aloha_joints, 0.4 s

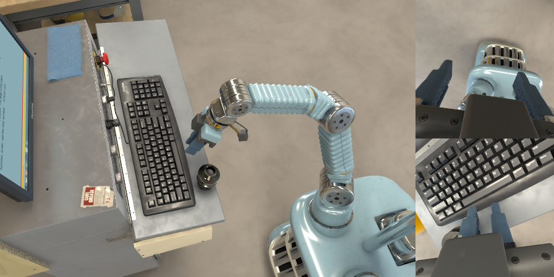R joints 27 5 33 66 -20 78 17, 529 -352 91, 54 4 -84, -28 -94 -22, 22. L joints -25 12 -1 62 -20 113 17, 425 202 80, 0 0 -100, 0 -100 0, 94. Torso joints 184. Camera 614 116 1068, -12 -44 -89, -96 26 0
[-0.445, 0.201, -0.024, 1.089, -0.344, 1.977, 0.304, 1.00, 0.474, 0.085, 0.568, 1.146, -0.354, 1.354, 0.296, 0.23, 0.184]

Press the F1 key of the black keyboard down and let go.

[-0.445, 0.201, -0.024, 1.088, -0.343, 1.978, 0.304, 1.00, 0.217, 0.303, 0.588, 0.979, -0.637, 1.254, 0.596, 0.23, 0.184]
